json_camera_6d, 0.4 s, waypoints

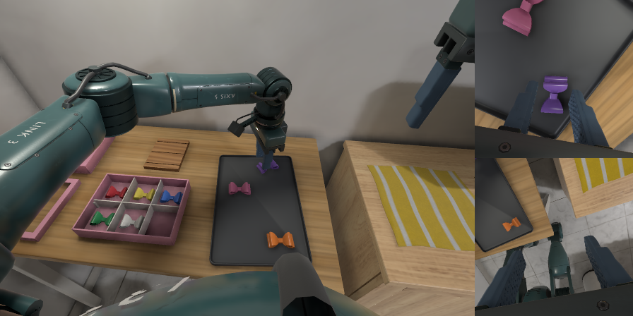R 252 -44 268, 0 69 72, 98 15 -15, 68. L 68 2 612, -1 70 71, -27 -69 67, 36. Base. Head 12 46. Camera 493, 0 -69 -72
{"right": {"position": [0.252, -0.044, 0.268], "rotation": [0.215, -0.705, 0.676, 0.977, 0.155, -0.149], "gripper": 0.068}, "left": {"position": [0.068, 0.002, 0.612], "rotation": [-0.962, 0.190, -0.198, -0.274, -0.689, 0.671], "gripper": 0.036}, "base": [0.000, 0.000, 0.000], "head": [0.216, 0.806]}

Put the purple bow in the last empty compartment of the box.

{"right": {"position": [0.252, -0.044, 0.268], "rotation": [0.215, -0.705, 0.676, 0.977, 0.155, -0.149], "gripper": 0.068}, "left": {"position": [0.081, -0.001, 0.621], "rotation": [-0.951, 0.218, -0.220, -0.310, -0.687, 0.658], "gripper": 0.036}, "base": [0.000, 0.000, 0.000], "head": [0.216, 0.806]}
